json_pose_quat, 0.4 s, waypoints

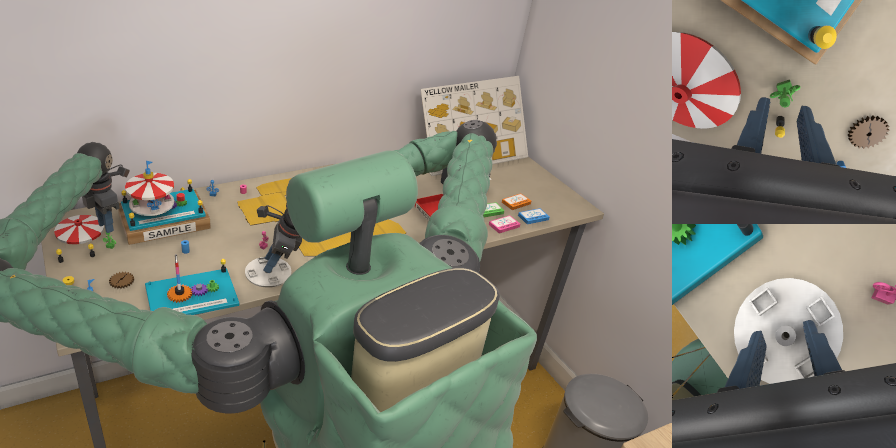R 583 -114 36, 23 35 -91, 83 -55 0, 41. L 905 222 79, 0 0 -100, -99 -16 0, 30. Camera -625 568 1155, 65 -49 -58, -56 -83 6
{"right": {"position": [0.583, -0.114, 0.036], "rotation": [0.103, -0.861, -0.461, -0.189], "gripper": 0.041}, "left": {"position": [0.905, 0.222, 0.079], "rotation": [0.001, -0.760, 0.649, 0.001], "gripper": 0.030}}

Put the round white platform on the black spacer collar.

{"right": {"position": [0.584, -0.114, 0.023]}, "left": {"position": [0.904, 0.222, 0.079], "rotation": [0.001, -0.757, 0.653, 0.000]}}
